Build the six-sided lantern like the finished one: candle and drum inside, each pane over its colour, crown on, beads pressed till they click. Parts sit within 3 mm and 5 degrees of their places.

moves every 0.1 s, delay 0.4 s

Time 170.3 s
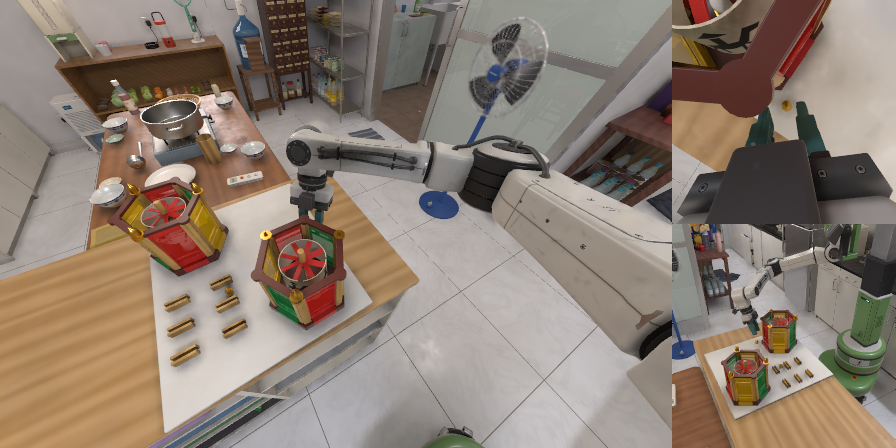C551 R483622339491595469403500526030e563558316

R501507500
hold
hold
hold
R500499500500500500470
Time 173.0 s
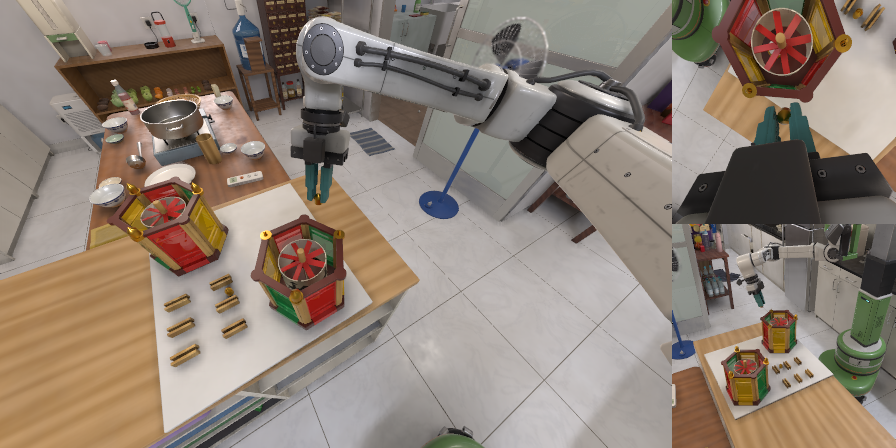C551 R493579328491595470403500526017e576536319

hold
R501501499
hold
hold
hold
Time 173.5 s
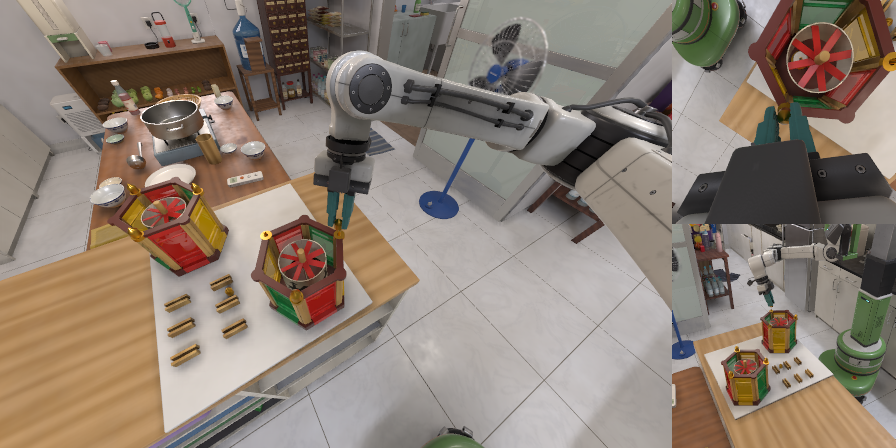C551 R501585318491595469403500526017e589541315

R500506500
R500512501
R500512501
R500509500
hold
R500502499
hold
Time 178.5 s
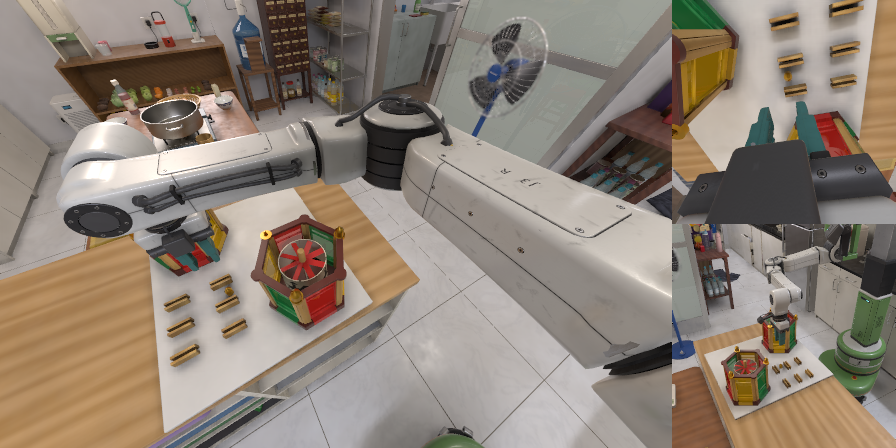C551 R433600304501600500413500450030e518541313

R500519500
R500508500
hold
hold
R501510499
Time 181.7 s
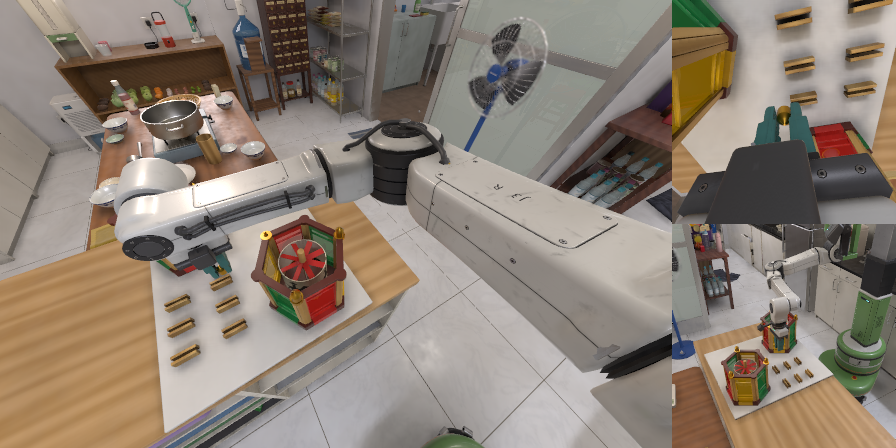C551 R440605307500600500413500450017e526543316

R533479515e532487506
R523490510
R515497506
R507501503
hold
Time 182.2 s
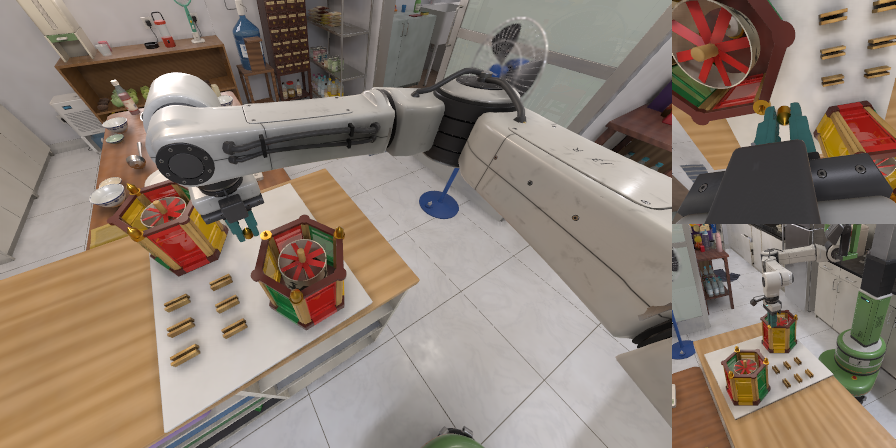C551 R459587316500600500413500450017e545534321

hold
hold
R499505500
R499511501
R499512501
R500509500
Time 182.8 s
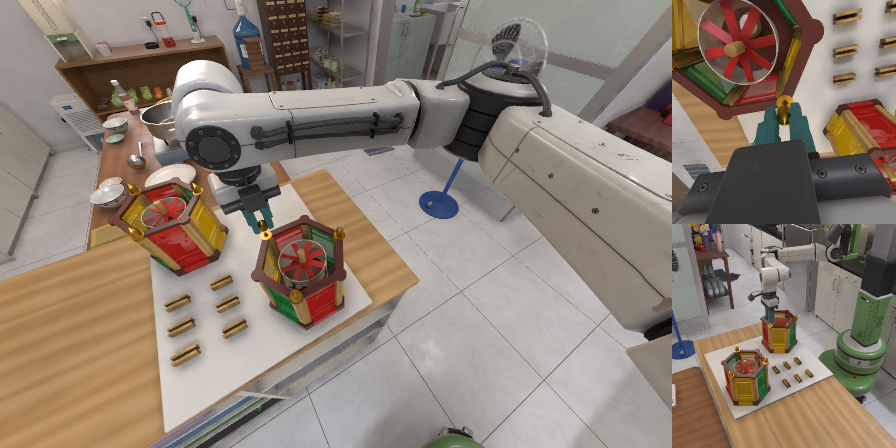C551 R463586318500600500413500450017e549533322

hold
R500501500
hold
hold
R500504500
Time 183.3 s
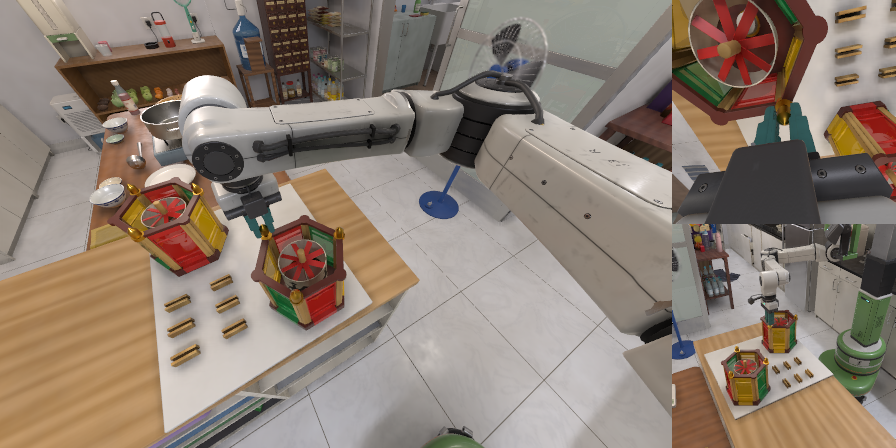C551 R463591318500600500413500450017e549536321

R500508500
R500510500
R500510499
hold
hold
R501505500
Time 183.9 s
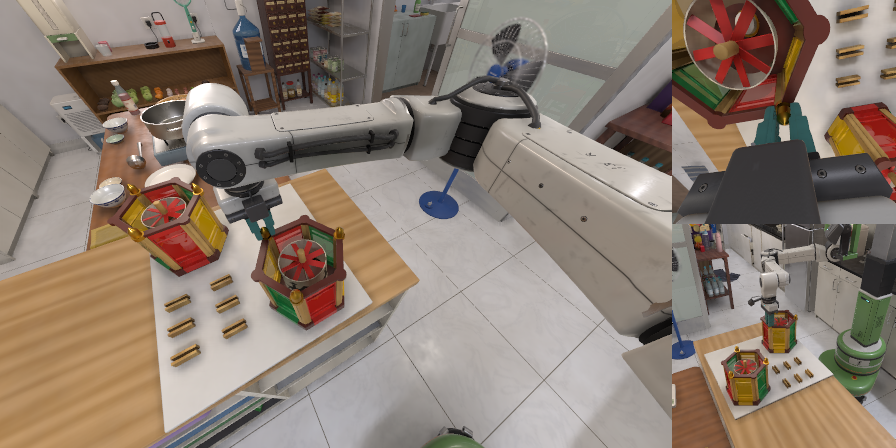C551 R463593318500600500413500450017e549537321

R501500499
R501499499
hold
R500499500
hold
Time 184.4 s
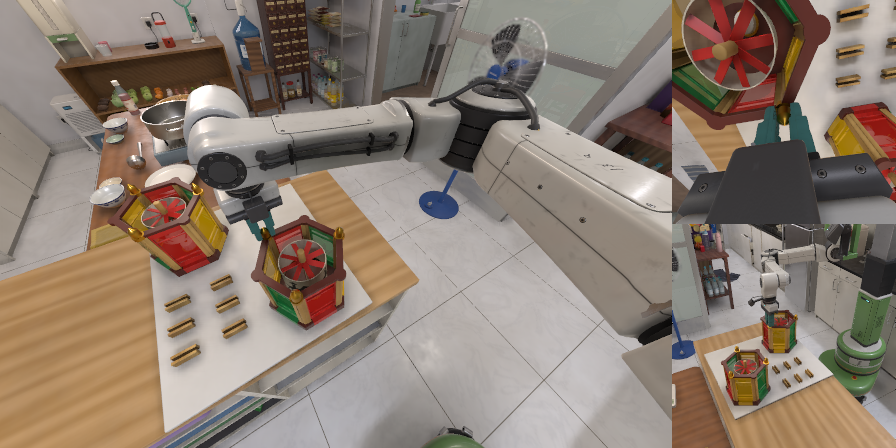C551 R463593318500600500413500450017e549537321

R500499500500500500510
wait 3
R500499500
R500493500
R500487500e499490501
R500485500e499489501
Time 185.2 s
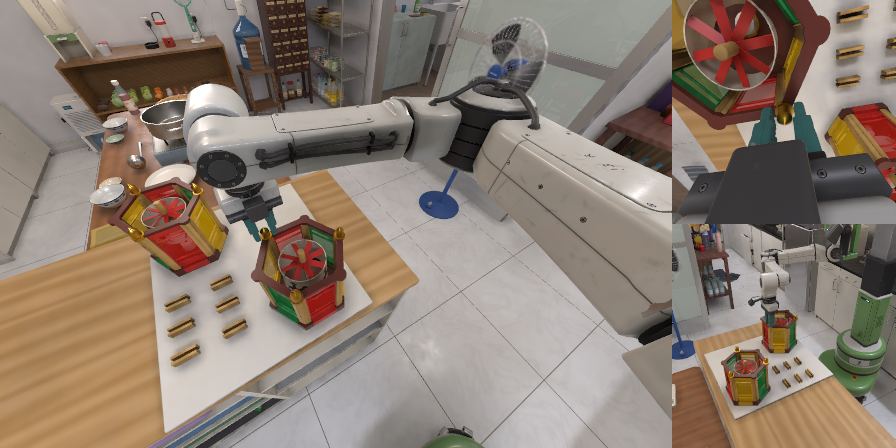C551 R463592318500600500413500450027e549537321

R501487500e502490501
R501493500e500496500
R500497500e500499500
hold
hold
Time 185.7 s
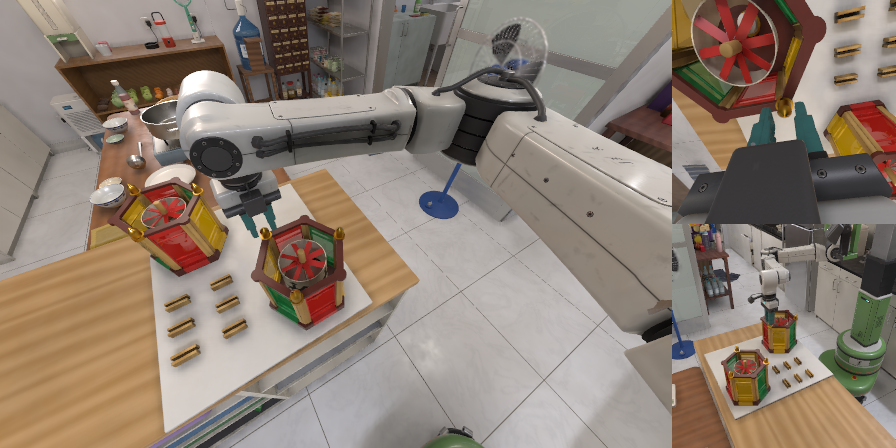C551 R463588318500600500413500450027e549534322

R500499500500500500473
hold
hold
hold
hold
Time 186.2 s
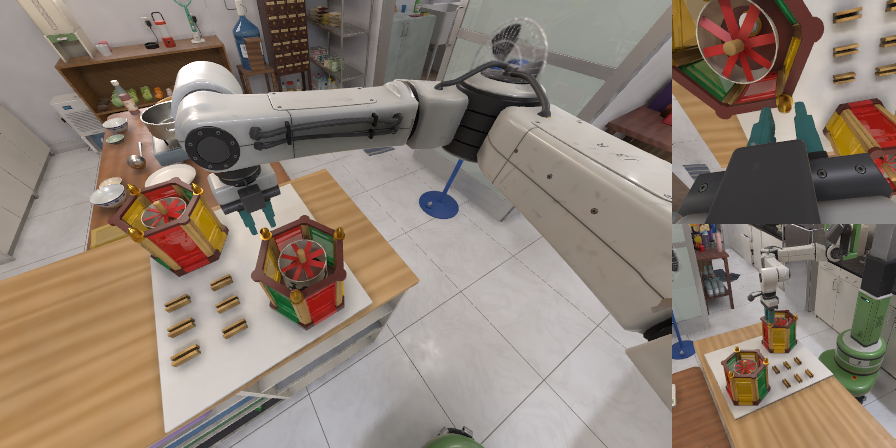C551 R463587318500600500413500450027e549533322

hold
hold
hold
hold
R500502500
R500505500
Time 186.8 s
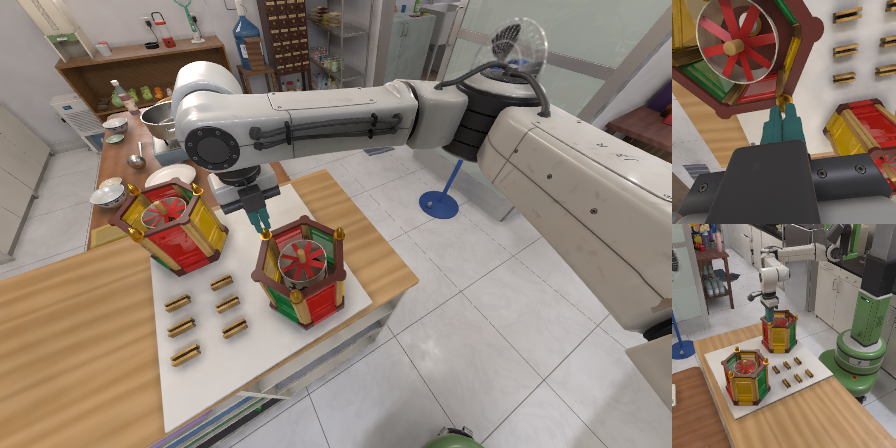C551 R463587318500600500413500450000e549533322

R500507500
R501508500
R501510500
R501512499
hold
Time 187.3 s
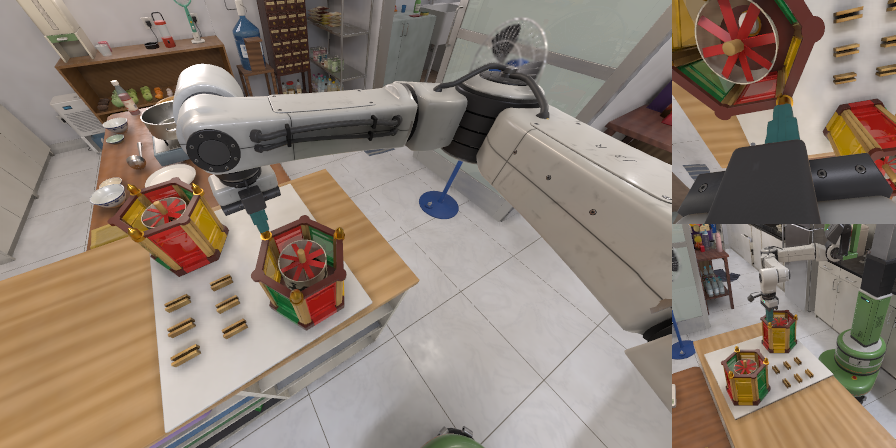C551 R463588318500600500413500450000e549534322

R501512499
hold
hold
R501504499500500499526
R501497499
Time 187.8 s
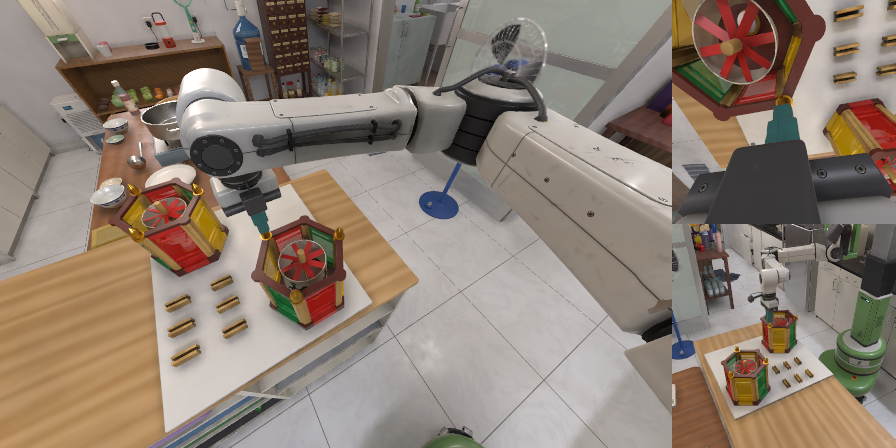C551 R463588319499600500413500450000e549535322

R501496499500500500500
R500496500
hold
R500500500
R500506500
R500513500
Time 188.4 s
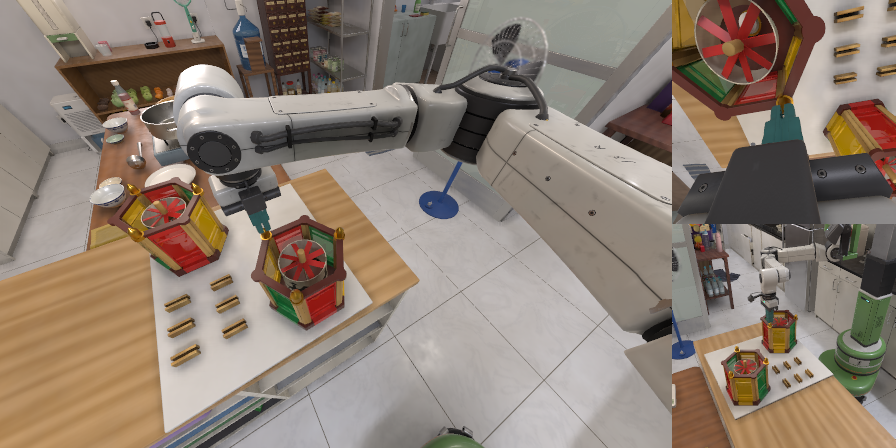C551 R463587318500600500413500450012e549534322

R500515499
R500512499
R501507500
hold
R500500500
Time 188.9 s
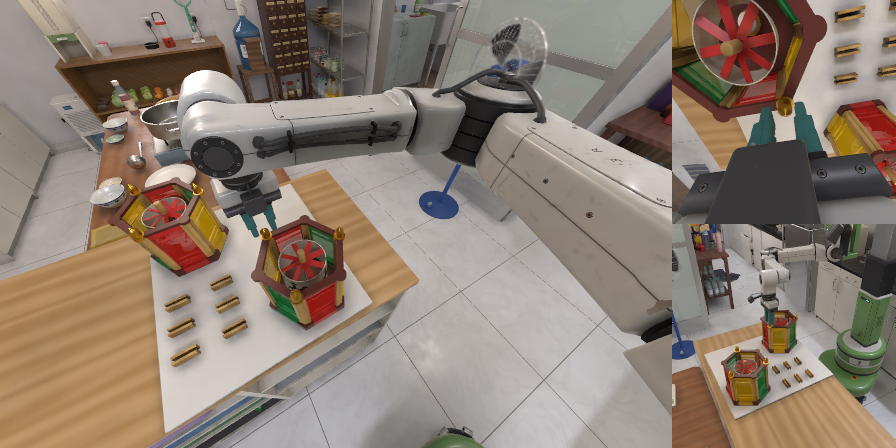C551 R463590318500600500413500450026e549536321

hold
hold
hold
R500500500500500500474
hold
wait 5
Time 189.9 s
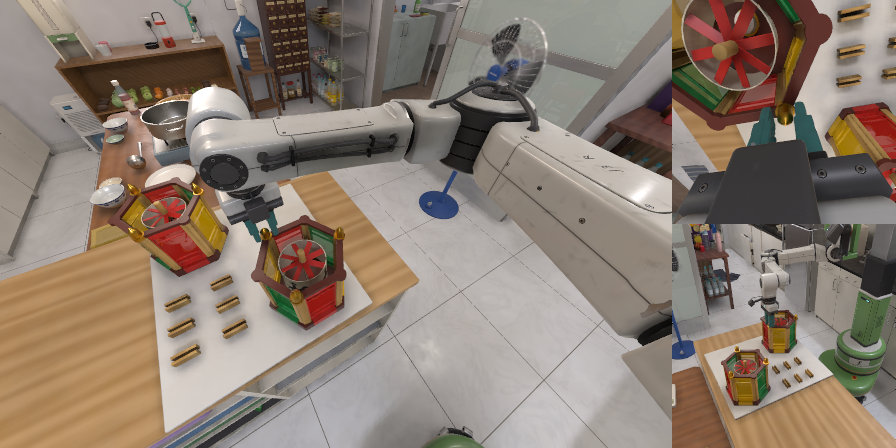C551 R463593318500600500413500450026e549538321

hold
R501499500
R501498500
R501497500
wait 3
R500500500
hold
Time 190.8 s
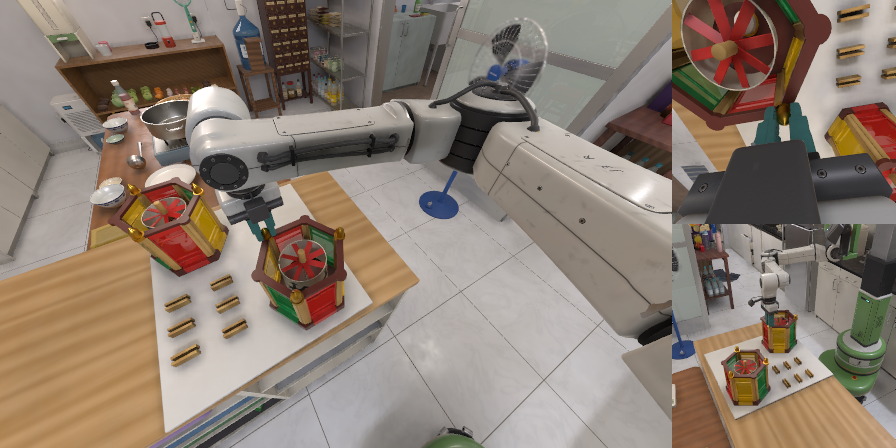C551 R463593318500600500413500450017e549538321

hold
hold
R501499499500500500523
hold
hold
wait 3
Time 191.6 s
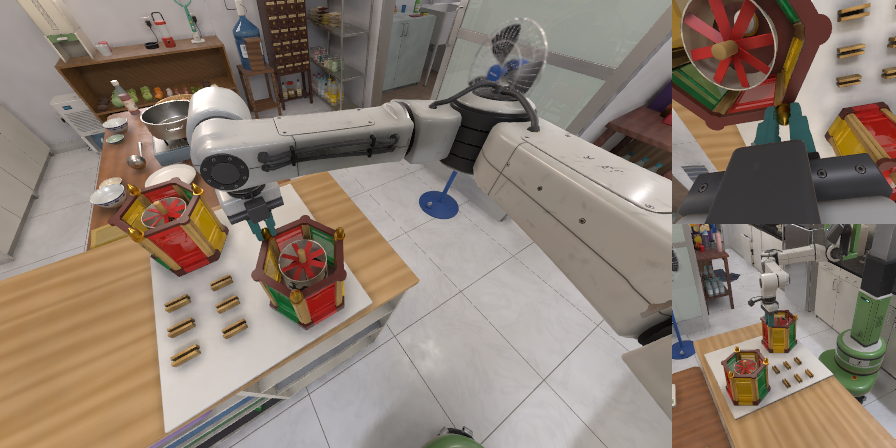C551 R463593319499600500413500450017e549538321

hold
hold
R500499500
R500491500
R500480499
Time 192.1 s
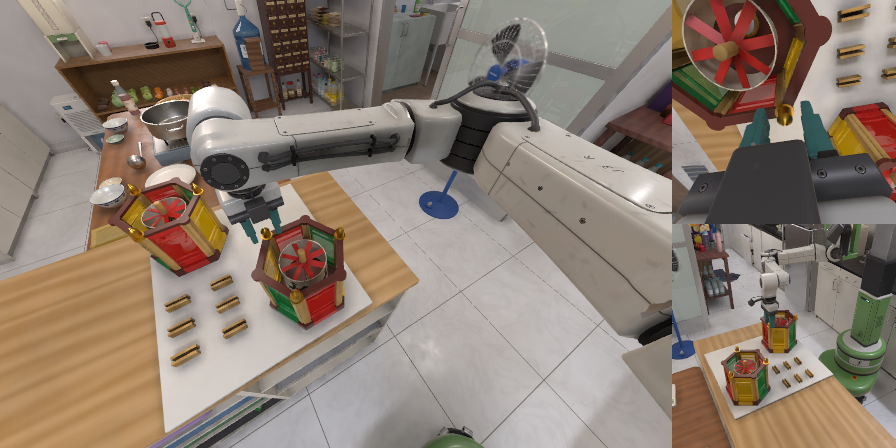C551 R463593318500600500413500450040e549538321

R500464499
R501451498
R505449494e502470502
R508456491
R509470491e509469500
R509484491e509472499
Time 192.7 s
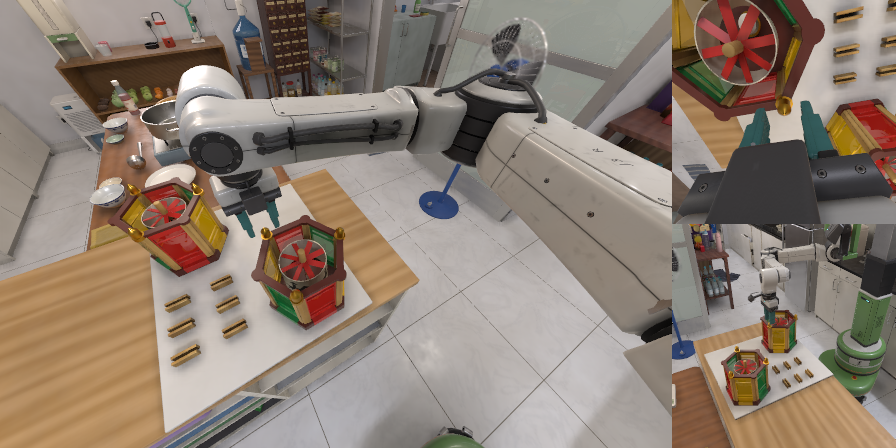C551 R463582318500600500413500450040e549531322

R506493494e506484499
Re501495499
hold
R501500500
hold
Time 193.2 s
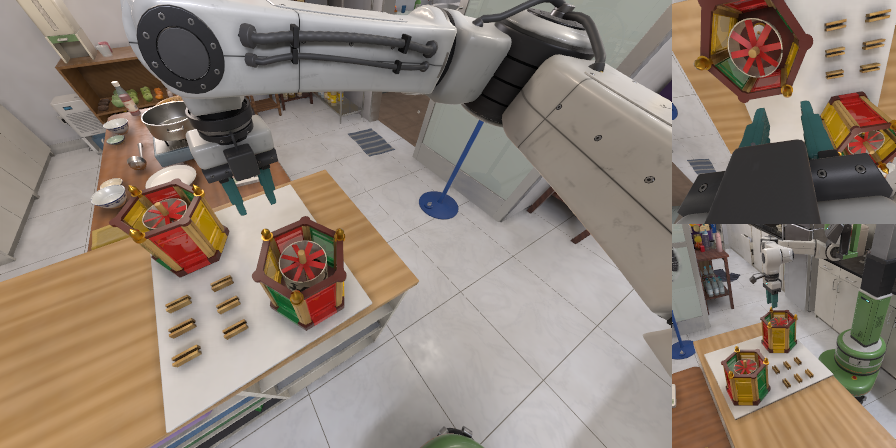C551 R467567314500600500413500450040e552519322

hold
hold
hold
hold
hold
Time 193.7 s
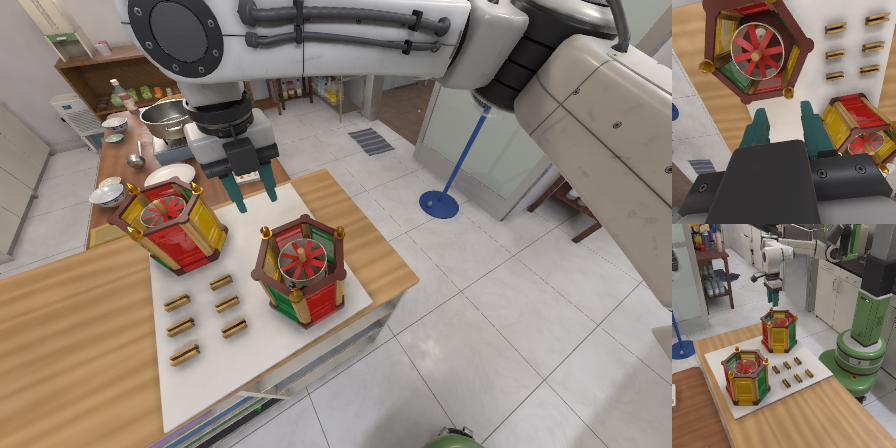C551 R467564314500600500413500450040e553516322

hold
hold
hold
hold
hold
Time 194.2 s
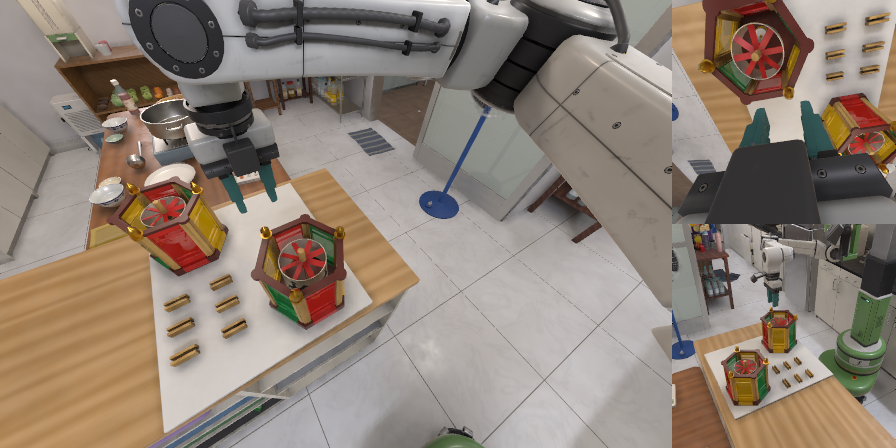C551 R467565314500600500413500450040e553516322

hold
hold
hold
hold
hold
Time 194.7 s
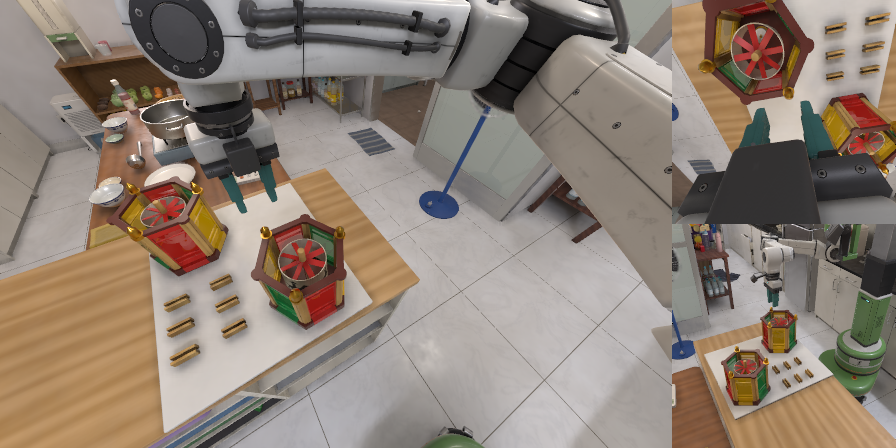C551 R467565314500600500413500450040e553516322

done
